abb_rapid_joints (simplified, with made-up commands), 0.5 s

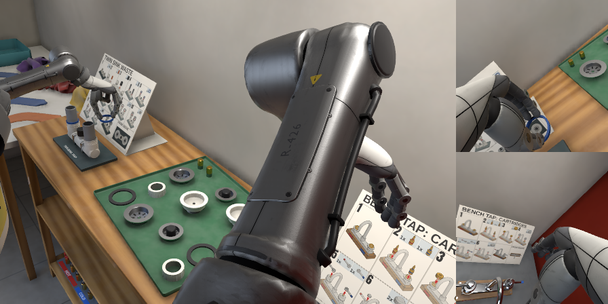R joints 88 54 -48 89 -111 95 -131, 667 -140 489, 0 0 -100, 100 0 0, 104, tips 9 -10 133, 25 112 135, 7 113 135, -11 113 131. L joints -46 51 54 111 68 -65 5, 223 775 201, 1 0 -100, -89 -45 -1, 28, tips 15 -28 134, 26 -70 136, 7 -75 135, -12 -46 60. Torso joints 849. Base. Camera 432 -558 843, 14 85 -51, 99 -14 5
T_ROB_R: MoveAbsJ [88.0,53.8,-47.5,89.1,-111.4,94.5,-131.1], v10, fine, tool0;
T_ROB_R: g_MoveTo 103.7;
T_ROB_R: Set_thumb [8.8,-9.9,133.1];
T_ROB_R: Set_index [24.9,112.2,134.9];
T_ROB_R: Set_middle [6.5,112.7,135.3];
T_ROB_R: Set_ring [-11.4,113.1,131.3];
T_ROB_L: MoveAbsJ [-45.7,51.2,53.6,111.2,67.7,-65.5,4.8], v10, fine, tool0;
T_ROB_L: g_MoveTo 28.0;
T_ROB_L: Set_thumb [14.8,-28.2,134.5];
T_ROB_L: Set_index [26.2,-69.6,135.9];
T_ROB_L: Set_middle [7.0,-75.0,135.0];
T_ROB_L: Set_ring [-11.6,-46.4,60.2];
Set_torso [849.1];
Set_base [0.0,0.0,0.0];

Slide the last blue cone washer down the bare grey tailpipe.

T_ROB_R: MoveAbsJ [88.0,53.7,-47.6,89.0,-111.5,94.5,-131.2], v10, fine, tool0;
T_ROB_L: MoveAbsJ [-48.4,46.1,56.4,109.6,62.1,-64.7,9.5], v150, fine, tool0;
T_ROB_L: g_MoveTo 12.9;
T_ROB_L: Set_thumb [15.8,-41.0,131.5];
T_ROB_L: Set_index [25.4,-63.0,134.0];
T_ROB_L: Set_middle [7.0,-70.9,133.9];
T_ROB_L: Set_ring [-11.6,-46.4,60.1];
